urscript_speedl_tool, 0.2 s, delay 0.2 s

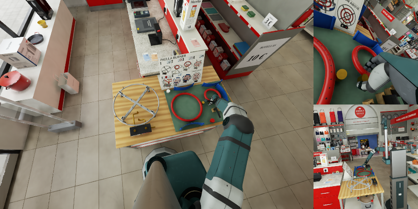R 492 885 421, -2 100 1, 52 0 85, 39, tips 14 21 124, 21 74 125, 5 76 125. Base. Head 77 66. Camera 921, 0 91 41, 100 0 0

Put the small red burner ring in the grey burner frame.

speedl(in_tool([0.127, -0.040, -0.080, 0.00, 0.00, -0.20]), a=5)
rq_move(190)
set_thumb([0.003, 0.026, -0.018])
set_index([0.000, -0.017, -0.012])
set_middle([0.001, -0.013, -0.006])
set_base([0.000, 0.000, 0.00])
set_head([0.00, 0.00])
